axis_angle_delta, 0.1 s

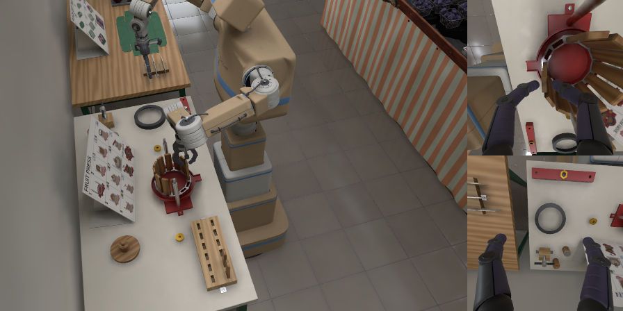R 380 -351 314, 0 0 -100, 0 100 0, 126, tips 0 -74 146, 0 74 147. L 317 159 162, -1 1 -100, 100 0 -1, 20, tips 0 19 146, 0 -17 147. Base. Camera 456 1266 1537, -20 -61 -77, -96 29 1

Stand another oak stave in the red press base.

right position: 0.0 0.0 0.0; rotation: -0.97 0.24 0.04 0.1; index: 0.0 0.0 0.0
left position: -0.3 2.5 1.3; rotation: 0.54 0.84 -0.10 0.1; gripper: 2.4; thumb: 0.0 0.2 0.0; index: 0.0 -0.3 0.0
base: 0.0 0.0 0.0
